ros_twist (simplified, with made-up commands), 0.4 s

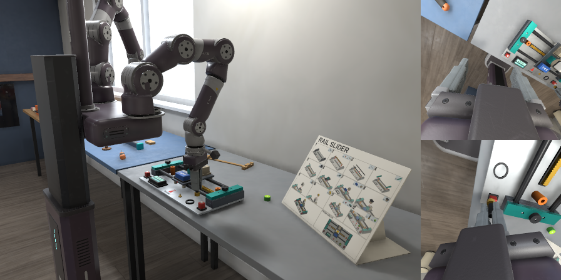R 250 -200 104, 1 -1 -100, 90 44 0, 10. L 304 351 351, 0 0 -100, 34 -94 0, 85. Base. Camera -411 -1140 567, 59 77 -24, 79 -61 -1

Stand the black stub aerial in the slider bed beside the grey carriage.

right_twist: {linear: {x: 0.016, y: 0.259, z: -0.024}, angular: {x: 0.01, y: 0.00, z: 1.12}}
right_gripper: {position: 0.000}
left_twist: {linear: {x: -0.001, y: 0.003, z: -0.001}, angular: {x: 0.00, y: 0.00, z: 0.00}}
left_gripper: {position: 0.085}
cmd_vel: {linear: {x: 0.000, y: 0.000}, angular: {z: 0.000}}
